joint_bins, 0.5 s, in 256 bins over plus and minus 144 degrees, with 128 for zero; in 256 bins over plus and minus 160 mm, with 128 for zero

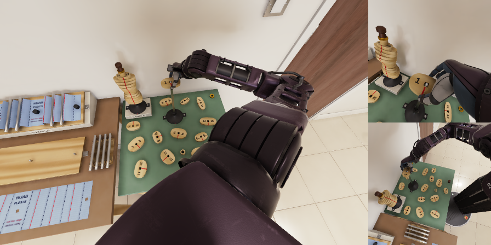R joints -21 65 15 124 39 -62 78, 429 -360 273, 27 32 -91, 76 -65 0, 31, tips 13 9 104, 13 68 105, 5 38 53, -9 35 47, -19 36 43. Torso joints 766. Base. Head -49 61. Camera 93 -53 729, 32 -37 -87, -76 -65 0

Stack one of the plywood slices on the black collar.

131 120 117 119 118 137 126 48 128 128 128 128 128 128 128 128 128 128 128 128 128 128 128 128 128 128 128 128 128
